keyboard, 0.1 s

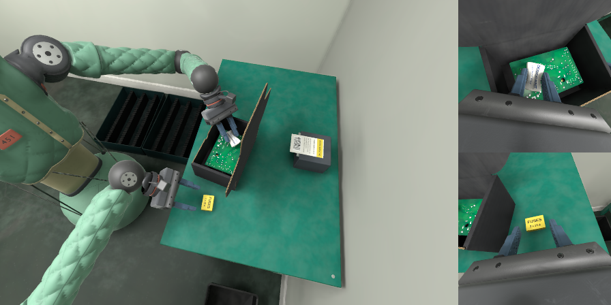R -105 669 191, 78 62 -10, -12 -1 -99, 58. L 15 643 407, 41 73 -54, -79 0 -61, 30. Base. Camera 733, 1 88 47, 100 -1 0

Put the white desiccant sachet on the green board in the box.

L> f3 x1
